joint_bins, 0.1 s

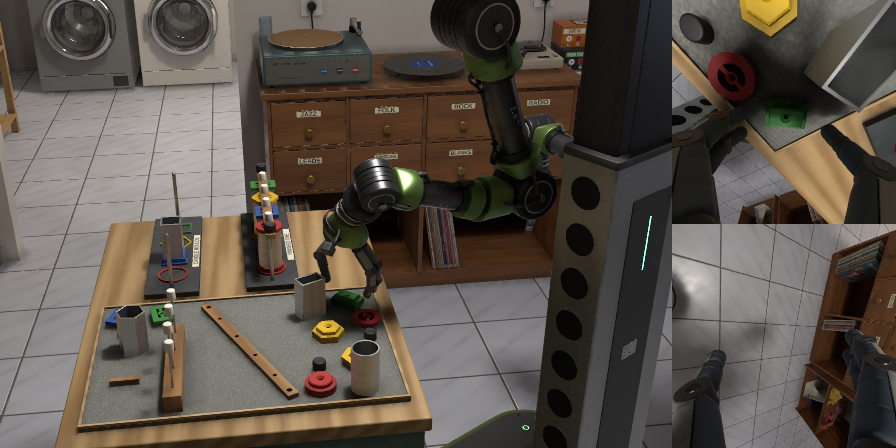R joints 15 -19 112 0 -102 0, 384 -303 759, 50 -13 -86, 83 -22 51, 126, tips 0 -75 146, 12 74 147, -12 74 147. L joints 79 -28 137 34 -89 128, 185 425 877, 1 -6 -100, 93 36 -1, 81, tips 0 50 145, 12 -48 147, -12 -49 147. Torso joints 632. Base. Camera -963 1337 1717, 71 -55 -44, -62 -79 -1

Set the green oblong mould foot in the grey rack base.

128 128 128 128 128 128 255 128 128 128 128 128 128 128 128 128 128 127 124 128 133 125 152 128 123 128 128 133 128 128 132 128 128 128 128 128
